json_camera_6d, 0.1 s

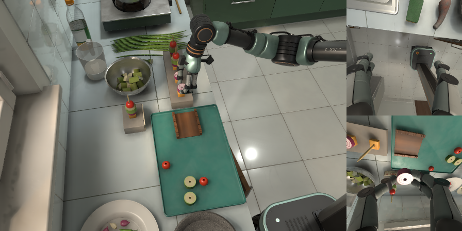R 34 -107 1039, -24 68 69, 36 72 -59, 29, tips 0 -24 145, 12 22 147, -12 22 146. L 382 517 525, 3 56 82, -23 -80 56, 126, tips 0 75 145, 12 -74 147, -12 -74 147. Base. Camera 1014, -3 -56 -82
{"right": {"position": [0.034, -0.107, 1.039], "rotation": [0.901, -0.108, 0.421, 0.362, 0.722, -0.590], "gripper": 0.029, "thumb": [0.000, -0.024, 0.145], "index": [0.012, 0.022, 0.147], "middle": [-0.012, 0.022, 0.146]}, "left": {"position": [0.382, 0.517, 0.525], "rotation": [-0.974, 0.203, -0.103, -0.225, -0.800, 0.556], "gripper": 0.126, "thumb": [0.000, 0.075, 0.145], "index": [0.012, -0.074, 0.147], "middle": [-0.012, -0.074, 0.147]}, "base": [0.000, 0.000, 0.000]}

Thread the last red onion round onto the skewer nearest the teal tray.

{"right": {"position": [0.028, -0.155, 1.061], "rotation": [0.936, -0.011, 0.351, 0.237, 0.756, -0.609], "gripper": 0.014, "thumb": [0.000, -0.018, 0.143], "index": [0.012, 0.018, 0.146], "middle": [-0.012, 0.018, 0.145]}, "left": {"position": [0.383, 0.517, 0.525], "rotation": [-0.974, 0.203, -0.103, -0.225, -0.801, 0.555], "gripper": 0.126, "thumb": [0.000, 0.075, 0.145], "index": [0.012, -0.074, 0.147], "middle": [-0.012, -0.074, 0.147]}, "base": [0.000, 0.000, 0.000]}
